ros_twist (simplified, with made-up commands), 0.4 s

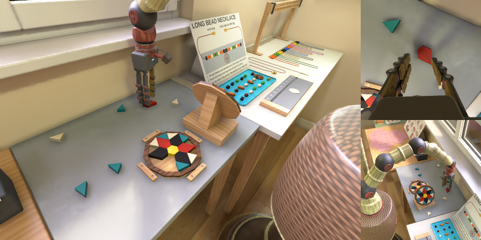R 603 385 813, 0 0 -100, 71 -70 0, 49. Camera 7 527 1202, 69 -33 -64, -39 -92 5

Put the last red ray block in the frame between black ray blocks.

twist: {linear: {x: 0.030, y: 0.001, z: -0.041}, angular: {x: -0.01, y: -0.01, z: 0.00}}
gripper: {position: 0.049}
